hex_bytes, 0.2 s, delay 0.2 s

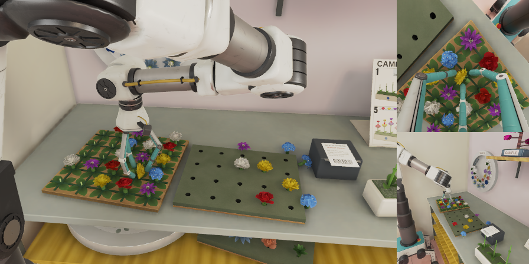R -169 560 716, 0 100 0, -99 0 -11, 37, tips 0 -25 199, 22 13 199, -22 12 199. Base. Camera 604, 0 52 86, 100 -1 0

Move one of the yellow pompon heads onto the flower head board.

8058018017FC8037F1CD48008227FF7E57F48018207EE801800800800
